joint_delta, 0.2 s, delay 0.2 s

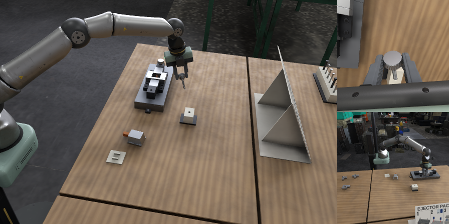R joints 51 54 -9 47 7 67 -76, 463 -605 1002, 10 -19 -98, 30 -93 21, 31. Torso joints 508. Base. Camera -638 -711 1713, 76 11 -64, 18 -98 5

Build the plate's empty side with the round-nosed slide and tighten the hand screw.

R642399645713711417323469 B500500500
